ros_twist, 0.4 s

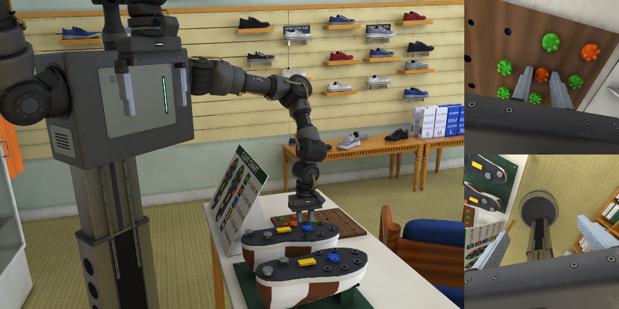R 365 -125 1355, 0 0 -100, 0 -100 0, 110. L 332 491 825, 0 0 -100, -61 -79 0, 28. Base. Camera 908 -529 1442, -64 72 -28, 76 65 -5

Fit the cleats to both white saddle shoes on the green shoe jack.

right_twist: {linear: {x: 0.000, y: 0.000, z: 0.000}, angular: {x: 0.00, y: 0.00, z: 0.00}}
right_gripper: {position: 0.110}
left_twist: {linear: {x: 0.000, y: 0.000, z: 0.010}, angular: {x: 0.00, y: 0.00, z: 0.00}}
left_gripper: {position: 0.000}
cmd_vel: {linear: {x: 0.000, y: 0.000}, angular: {z: 0.000}}
